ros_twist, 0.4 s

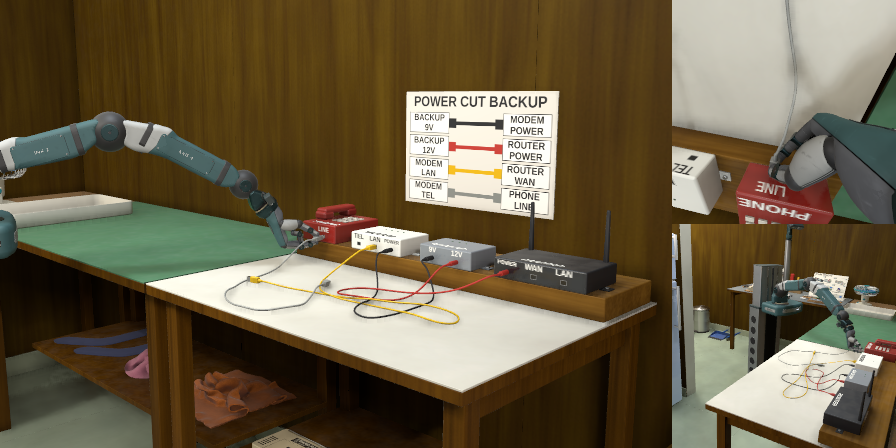R 880 -160 66, 95 -26 -17, -14 15 -98, 0, tips 18 37 124, 17 57 125, 7 45 63. Base. Camera 73 -1992 453, 42 89 -17, 90 -43 -1

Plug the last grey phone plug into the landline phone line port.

twist: {linear: {x: 0.015, y: 0.001, z: 0.001}, angular: {x: 0.00, y: 0.00, z: 0.00}}
gripper: {position: 0.000}
thumb: {thumb_x: 0.004, thumb_y: 0.024, thumb_z: -0.013}
index: {index_x: 0.006, index_y: -0.026, index_z: -0.015}
middle: {middle_x: 0.000, middle_y: 0.000, middle_z: 0.000}
cmd_vel: {linear: {x: 0.000, y: 0.000}, angular: {z: 0.000}}
